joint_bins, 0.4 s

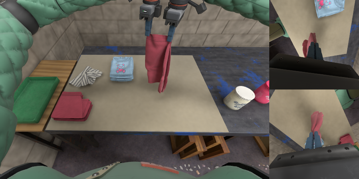R joints 92 47 -76 119 98 -103 10, 652 -162 1243, 0 0 -100, -89 45 0, 5. L joints 93 22 -78 104 95 -102 -35, 701 -66 1244, 0 0 -100, 89 -45 0, 3. Torso joints 768. Base. Head 0 52. Camera 141 -2 1520, 61 0 -79, 0 -100 0

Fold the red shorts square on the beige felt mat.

128 127 128 127 127 127 123 0 129 129 127 129 129 129 133 13 128 128 128 128 128 128
